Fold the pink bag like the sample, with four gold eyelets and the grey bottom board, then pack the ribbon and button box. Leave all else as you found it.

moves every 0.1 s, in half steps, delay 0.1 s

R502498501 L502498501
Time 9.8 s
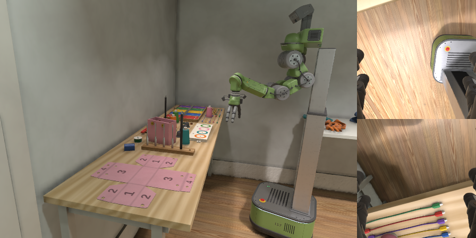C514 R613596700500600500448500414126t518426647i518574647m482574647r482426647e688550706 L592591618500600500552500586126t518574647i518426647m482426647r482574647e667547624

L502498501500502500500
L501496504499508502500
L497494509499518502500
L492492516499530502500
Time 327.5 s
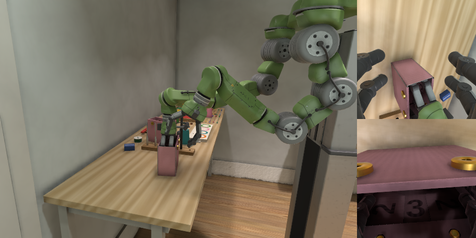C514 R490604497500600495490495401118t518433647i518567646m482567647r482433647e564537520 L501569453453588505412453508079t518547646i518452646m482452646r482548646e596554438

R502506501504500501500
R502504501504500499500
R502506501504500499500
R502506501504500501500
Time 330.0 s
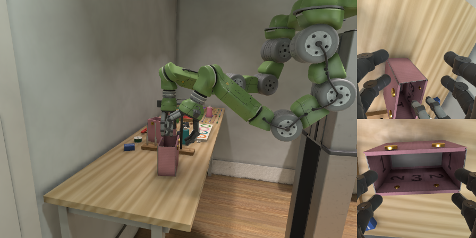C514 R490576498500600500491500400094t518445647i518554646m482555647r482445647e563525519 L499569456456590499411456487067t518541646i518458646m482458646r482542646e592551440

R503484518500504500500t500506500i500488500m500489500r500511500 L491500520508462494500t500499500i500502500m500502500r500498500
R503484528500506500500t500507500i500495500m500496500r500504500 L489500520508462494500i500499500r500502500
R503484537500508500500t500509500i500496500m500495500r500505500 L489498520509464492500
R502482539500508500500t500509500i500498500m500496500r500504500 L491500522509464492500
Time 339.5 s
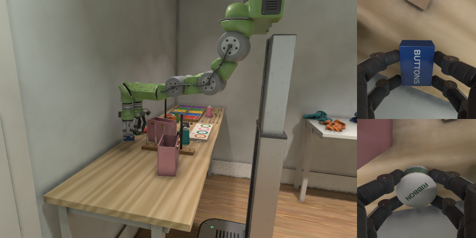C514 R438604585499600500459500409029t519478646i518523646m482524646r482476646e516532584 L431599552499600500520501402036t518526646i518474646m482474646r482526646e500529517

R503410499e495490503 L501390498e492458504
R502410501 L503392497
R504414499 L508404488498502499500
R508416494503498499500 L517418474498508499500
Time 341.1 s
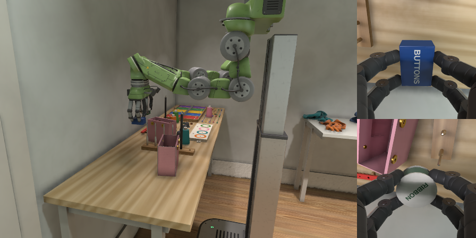C514 R454568565505597525480526405029t519478646i518523646m482524646r482476646e526520569 L451567515500600500480500402036t518526646i518474646m482474646r482526646e523528496

R504498501500500500500 L504498501
hold
hold
R504498499
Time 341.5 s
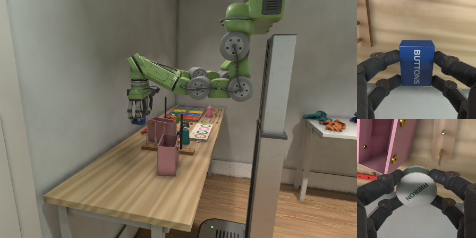C514 R455568565505597525480526405029t519478646i518523646m482524646r482476646e526520569 L452568515500600500480500402036t518526646i518474646m482474646r482526646e523528496

L502498501
hold
hold
hold
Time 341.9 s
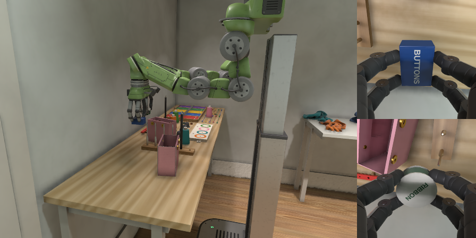C514 R455568565505597525480526405029t519478646i518523646m482524646r482476646e526520569 L451568515500600500481500402036t518526646i518474646m482474646r482526646e523528496

B498502501
B490507504
R504498499 B479514508
B467522512
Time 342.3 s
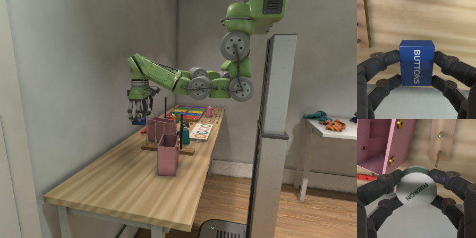C514 R455569563505597525481525405029t519478646i518523646m482524646r482476646e527520567 L453568512500600500481500402036t518526646i518474646m482474646r482526646e525528495

B458528515
B452532517
B448535519
Rt499511497i501484495m501482494r501518494 B446536520
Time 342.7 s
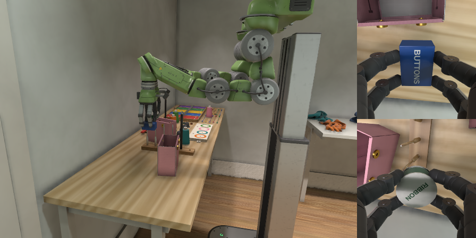C514 R470568539503597525485526404029t519478646i518523646m482524646r482476646e539520550 L470567489500600500486500401036t518526646i518474646m482474646r482526646e540528477

Ri501484495m501482494r501518494 B448535520
Ri501484495m501482494r501518494 B453531518
Ri501484495m501482493r501518494 B459527515
Ri501484495m501482493r501518494 B467522512
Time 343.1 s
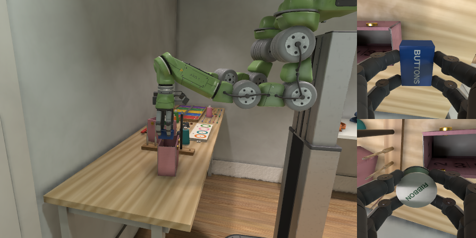C514 R487568513502597526491526404029t519478646i518523646m482524646r482476646e555520528 L489567463500600500491500400036t518526646i518474646m482474646r482526646e560528455

Ri501484495m501482493r501518494 B478515508
Ri501484495m501482494r501518494 B489507504
Ri501484495m501482494r501518494
Ri501484495m501482494r501518494
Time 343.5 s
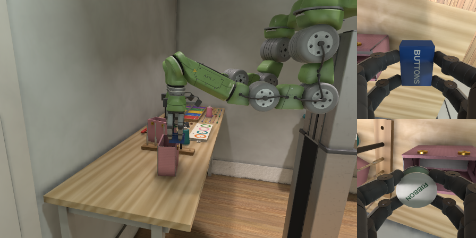C514 R495567504501597526493526404029t519478646i518523646m482524646r482476646e563520518 L498567453499600500493500400036t518526646i518474646m482474646r482526646e570528445

Ri501484495m501482494r501518494
Ri501484495m501482494r501518494
Ri501484495m501482494r501518494
Ri501484495m501482494r501518494
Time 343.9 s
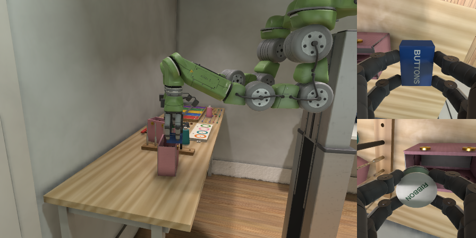C514 R493569506502597525493525404029t519478646i518523646m482524646r482476646e563520518 L496568455500600500493500400036t518526646i518474646m482474646r482526646e570528446

Ri501484495m501482494r501518494
Ri501484495m501482494r501518494
Ri501484495m501482494r501518494
Ri501484495m501482494r501518494
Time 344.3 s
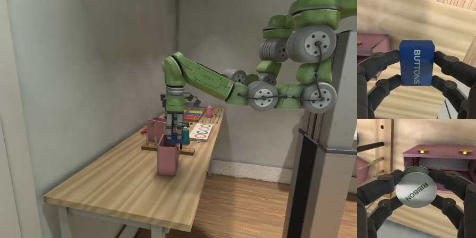C514 R494568504501597526493526404029t519478646i518523646m482524646r482476646e563520518 L497567454500600500493500400036t518526646i518474646m482474646r482526646e570528445

R499504502i501484495m501482494r501518494
R492520504i501484495m501482494r501518494
R485538508500500500500i501484495m501482494r501518494
R487546506i501484495m501482494r501518494
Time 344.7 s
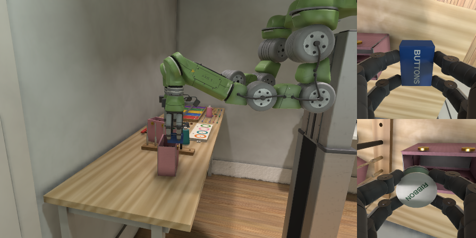C514 R492571505502597526493526404029t519478646i518523646m482524646r482476646e563521518 L497567454500600500493500400036t518526646i518474646m482474646r482526646e570528445

R495540503i501484495m501482494r501518494
R501522503i501484495m501482494r501518494
Ri501484495m501482494r501518494
Ri501484495m501482494r501518494
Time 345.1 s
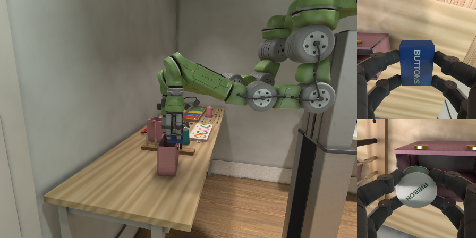C514 R490578506502597526493526404029t519478646i518523646m482524646r482476646e561525518 L497568454500600500493500400036t518526646i518474646m482474646r482526646e570528445

Ri501484495m501482494r501518494
R503502499i501484495m501482494r501518494
R503516499i501484495m501482494r501518494
R504532499i501484495m501482494r501518494
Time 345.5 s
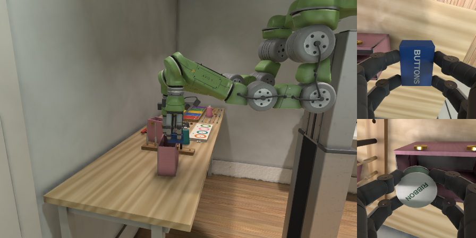C514 R490579506502597526493526404029t519478646i518523646m482524646r482476646e561525518 L497567454500600500493500400036t518526646i518474646m482474646r482526646e570528445

R506550500i501484495m501482494r501518494
R504562501i501484495m501482494r501518494
R504568501i501484495m501482494r501518494
R504566501i501484495m501482494r501518494
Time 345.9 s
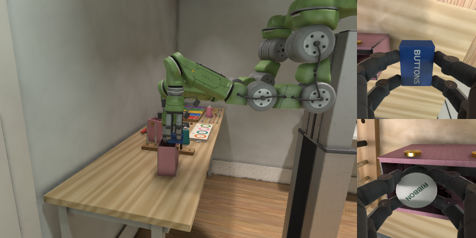C514 R491590505502597526493526404029t519478646i518523646m482524646r482476646e562530518 L497567454500600500493500400036t518526646i518474646m482474646r482526646e570528445

R502560501i501484495m501482494r501518494
R501554503i501484495m501482494r501518494
R501550503i501484495m501482494r501518494
R504544501i501484495m501482494r501518494
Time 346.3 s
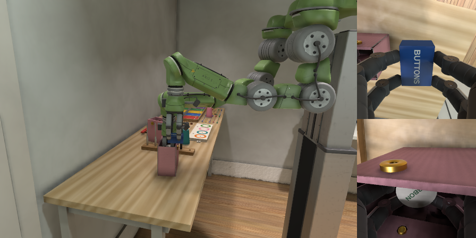C514 R491603505502597526493526404029t519478646i518523646m482524646r482476646e561534518 L497567454500600500493500400036t518526646i518474646m482474646r482526646e570528445

R504536501i501484495m501482494r501518494
R504534501i501484495m501482494r501518494
R502530501i501484495m501482494r501518494
R502522501i501484495m501482494r501518494
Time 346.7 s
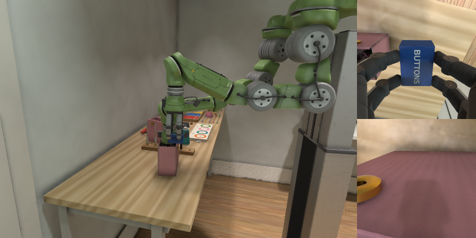C514 R491612505502597526493526404029t519478646i518523646m482524646r482476646e561537517 L497567454500600500493500400036t518526646i518474646m482474646r482526646e570528445

R504512501t499512496i501484495m501482494r501518494
Ri501484495m501482494r501518494
Ri501484495m501482494r501518494
Ri501484495m501482494r501518494
Ri501484495m501482494r501518494
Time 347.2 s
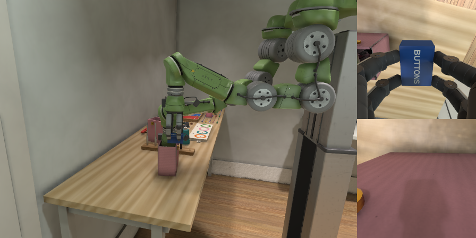C514 R491614505502597526493526404029t518478646i518523646m482524646r482476646e560537517 L497567454500600500493500400036t518526646i518474646m482474646r482526646e570528445

Ri501484495m501482494r501518494
R499498502i501484495m501482494r501518494
Ri501484495m501482494r501518494
Ri501484495m501482494r501518494
Ri501484495m501482494r501518494
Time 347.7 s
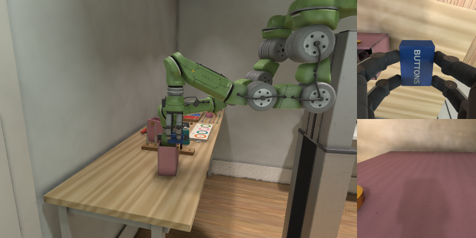C514 R491614505502597526493526404029t518478646i518523646m482524646r482476646e560537517 L497567454500600500493500400036t518526646i518474646m482474646r482526646e570528445

Ri501484495m501482494r501518494
Rt500510497i501486496m501484495r501516495
Rt500505499i501493499m501492498r501508498
Rt500499500i500501500m500500501r500500501
R502500501m500501500r500499500
Rt500498500i500501500m500501500r500498500
Ri500502499m500502499r500498499
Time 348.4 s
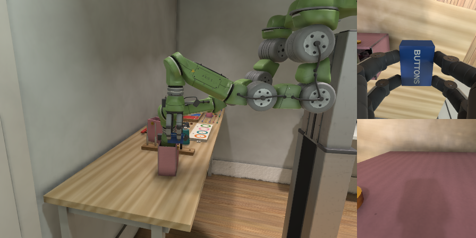C514 R490615505502597526493526404033t519476646i518525646m482526646r482475646e560537517 L497567454500600500493500400036t518526646i518474646m482474646r482526646e570528445

Rt500496500i500504500m500503500r500496500
Rt500493500i500507500m500507500r500493500
Rr500495500
Rm500503500r500497500
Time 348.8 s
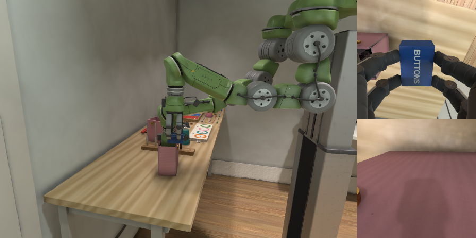C514 R490614505502597526493526404043t519470646i518530646m482530646r482470646e560537517 L497567454500600500493500400036t518526646i518474646m482474646r482526646e570528445

hold
R504486501
R504468501
R503452503
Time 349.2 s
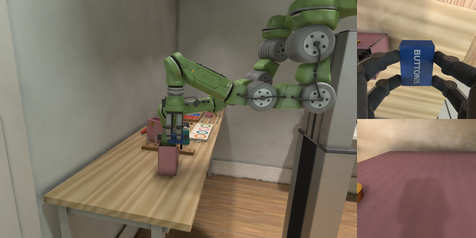C514 R491613505502597526493526404048t519468646i518532646m482532646r482468646e560537517 L497568454500600500493500400036t518526646i518474646m482474646r482526646e570528445

R503442503
R501432503
R502424501e496480499
R502416501501502498500
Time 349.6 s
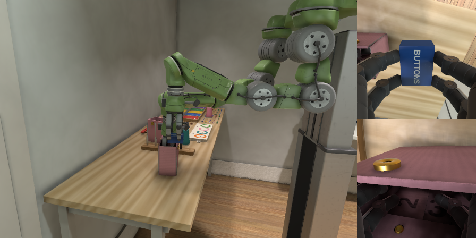C514 R490600505501597525493525404048t519468646i518532646m482532646r482468646e562534518 L497567454500600500493500400036t518526646i518474646m482474646r482526646e570528445

R502412501
R505414504500500500500
R512418508497498501500
R533434521492496506500 L501500517497500501500
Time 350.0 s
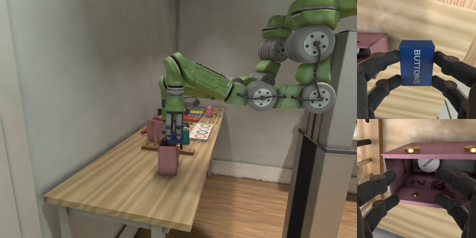C514 R491582506501597525493525404048t519468646i518532646m482532646r482468646e562528518 L497568454500600500493500400036t518526646i518474646m482474646r482526646e570528445

R559452538484492511500 L496502539496500501500t500487496m500516496r500482494
R579466554476488515500 L489504566494500500500
R587468561473486518500 L485506590491500501500
R589472563479486520500 L481510601489502503500
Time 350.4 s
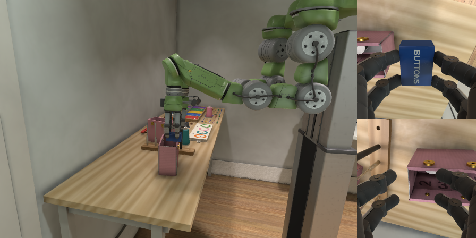C514 R503572513490599512498511401048t519468646i518532646m482532646r482468646e577531526 L495569464500600497493497400036t518526646i518474646m482474646r482526646e568527449

R586478564487486519500 L481510601489502503500
R584484564496486520500 L481512597491500501500
R584488566503488522500 L481516590491500501500
R575492561506490521500 L487526565
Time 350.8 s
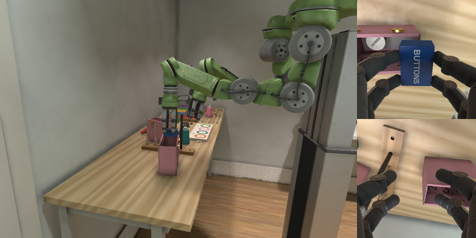C514 R520567526473596502507504400048t519468646i518532646m482532646r482468646e602539537 L491571485500599488493488401036t518526646i518474646m482474646r482526645e561525459

R560496547505492516500 L494538536497500501500
R539498528503494509500 L498536512499500502500
R517498512
R504500501
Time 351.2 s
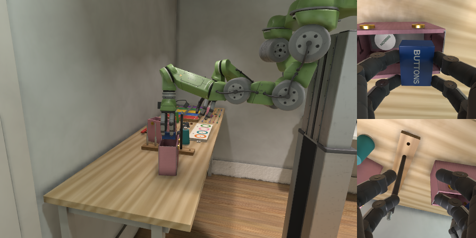C514 R531566535463593503512507401048t519468646i518532646m482532646r482468646e621544540 L489578492499599485493485401036t518526646i518474646m482474646r482526645e557526466

Re492516497
hold
L503498499
hold
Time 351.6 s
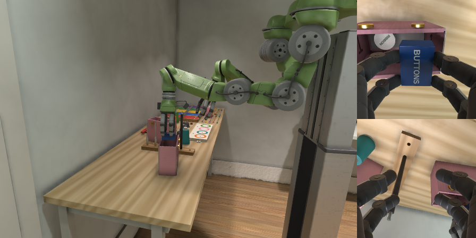C514 R530566535463593503512508401048t519468646i518532646m482532646r482468646e621545540 L489578492499599486493486401036t518526646i518474646m482474646r482526645e557527465

hold
hold
R503498497 L501498496
Re498506499
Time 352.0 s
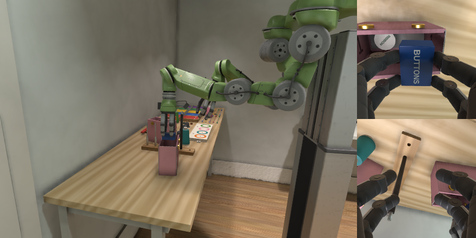C514 R531566535463593503511508401048t519468646i518532646m482532646r482468646e621545540 L489578492499599486493486401036t518526646i518474646m482474646r482526645e557527465

hold
hold
hold
L505508504500498500500
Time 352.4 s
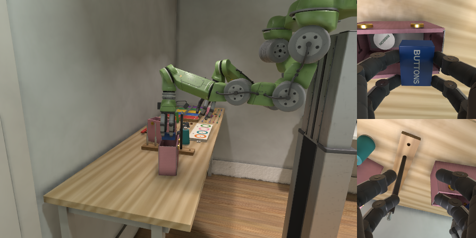C514 R531566535463593503511508401048t519468646i518532646m482532646r482468646e621546540 L489578492499599486493486401036t518526646i518474646m482474646r482526645e557527465

L506518508500496500500
L504528506500496500500
L502536501
R501500498 L503550499
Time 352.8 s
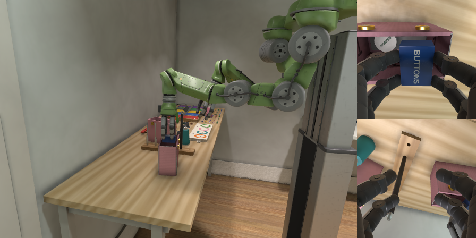C514 R531566535463593503511508401048t519468646i518532646m482532646r482468646e621546540 L489583493500599486495486401036t518526646i518474646m482474646r482526645e557528466

L503560499
L504564499
L504560499
L504556499
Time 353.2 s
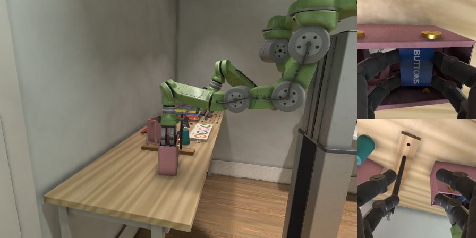C514 R531566535463593503511508401048t519468646i518532646m482532646r482468646e621546540 L489596493500599486495486401036t518526646i518474646m482474646r482526645e558534465

L504550499
L505544497
L505540497
L504534499
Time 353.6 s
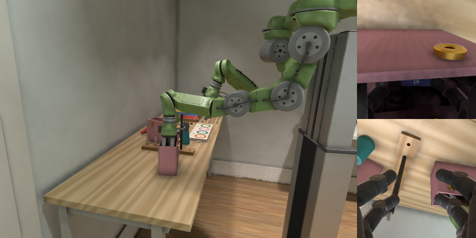C514 R531566535463593503511508401048t519468646i518532646m482532646r482468646e621546540 L490606493500599486495486401036t518526646i518474646m482474646r482526645e558538465

L503532499
L503528499
L503524499
L503514499
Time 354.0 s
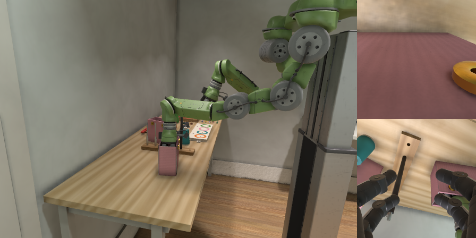C514 R531566535463593503511508401048t519468646i518532646m482532646r482468646e621546540 L490613493500599486495486401036t518526646i518474646m482474646r482526645e558540465

hold
hold
hold
hold
Lt500491498i500512497m500512497r500488497
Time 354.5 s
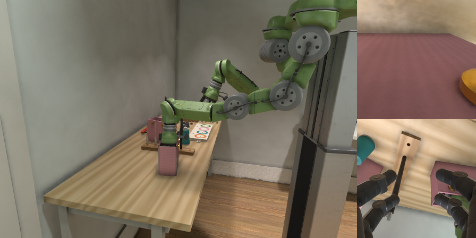C514 R531566535463593503511508401048t519468646i518532646m482532646r482468646e621546540 L490614493499599486495486401036t518526646i518474646m482474646r482526645e558541465

R503498499 Lt500497499i500504499m500504499r500496499
Lt500501500i500499500m500499500r500501500
Lt500501500i500499500m500499500r500501500
Lt500502500i500498500m500498500r500501500
Lt500502500i500498500m500498500r500502500
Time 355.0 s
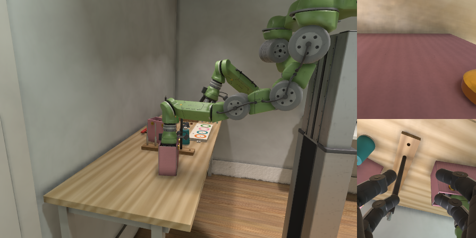C514 R531566535463593503511508401048t519468646i518532646m482532646r482468646e621546540 L490614493499599486495486401040t518528646i518472646m482472646r482528646e558541465

Lt500502500i500498500m500498500r500502500
Lt500502500i500498500m500498500
L503494499
L502480501t500502500
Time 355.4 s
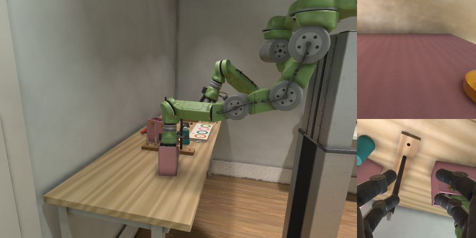C514 R531566535463593503511508401048t519468646i518532646m482532646r482468646e621546540 L490614493499599486495486401044t518530646i518470646m482470646r482530646e558541465

Re498498499 L500466500e501498498
L501454498
L501446498m500499500r500501500
L500436500
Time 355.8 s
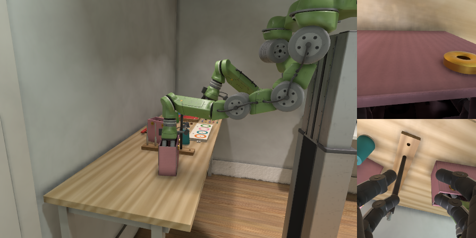C514 R531566535463593503511508401048t519468646i518532646m482532646r482468646e621546540 L490607493499599486495486401046t518531646i518469646m482470646r482530646e559541465

L500430500i500499500
L500424500
L498420499r500501501
L501422498
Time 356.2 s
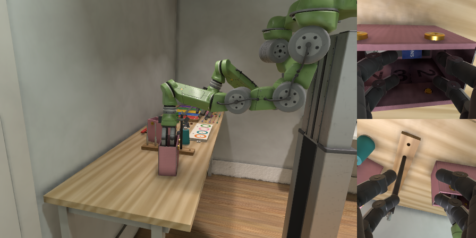C514 R531566535463593503511508401048t519468646i518532646m482532646r482468646e621546540 L490592493499599486495486401047t518531646i518469646m482469646r482531646e559535465

L501424496501502498500
L503436492503508499500m500499500
L505448485503518499500
L510462476505528497500
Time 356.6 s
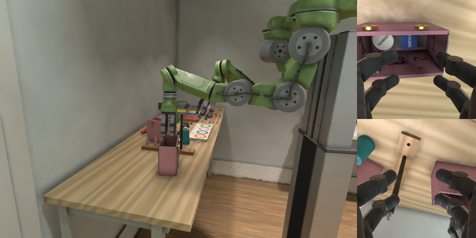C514 R531566535463593503511508401048t519468646i518532646m482532646r482468646e621546540 L490579492499599487492487401047t518531646i518469646m482469646r482532647e558528465

L514468471508534496500
L514470469508536496500
L513472468508536496500
L512474470508536496500
